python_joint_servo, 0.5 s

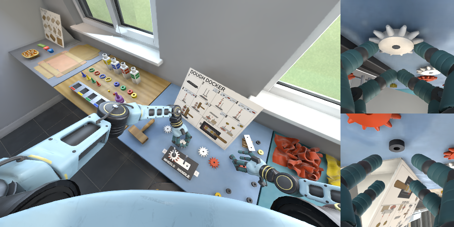R joints 22 93 -91 117 105 17 -134, 310 -341 55, 59 33 -74, -49 87 0, 32, tips 19 -25 131, 19 24 131, -19 24 131, -19 -24 131. L joints 65 -1 -114 47 -55 62 -20, 377 -62 25, -47 -34 -82, 59 -81 -1, 39, tips 18 26 131, 19 -29 131, -19 -7 126, -19 7 125. Torso joints 815. Base. Camera 124 2 704, 56 4 -83, 6 -100 0
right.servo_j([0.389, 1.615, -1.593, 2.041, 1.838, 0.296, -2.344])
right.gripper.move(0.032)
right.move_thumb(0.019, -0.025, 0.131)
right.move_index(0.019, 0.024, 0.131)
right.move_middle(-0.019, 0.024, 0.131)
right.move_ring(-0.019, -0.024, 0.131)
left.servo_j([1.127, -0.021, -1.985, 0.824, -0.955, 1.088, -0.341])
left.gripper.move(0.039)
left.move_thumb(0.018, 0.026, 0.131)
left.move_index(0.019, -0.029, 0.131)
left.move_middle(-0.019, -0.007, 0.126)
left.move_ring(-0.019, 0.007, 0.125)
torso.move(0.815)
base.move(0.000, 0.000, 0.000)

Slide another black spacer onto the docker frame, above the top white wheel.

right.servo_j([0.389, 1.617, -1.594, 2.045, 1.840, 0.297, -2.346])
right.move_middle(-0.019, 0.023, 0.131)
left.servo_j([1.246, 0.103, -1.994, 1.099, -0.964, 1.012, -0.169])
left.gripper.move(0.024)
left.move_thumb(0.018, 0.018, 0.129)
left.move_index(0.019, -0.014, 0.128)
left.move_middle(-0.019, -0.015, 0.129)
left.move_ring(-0.019, 0.016, 0.128)
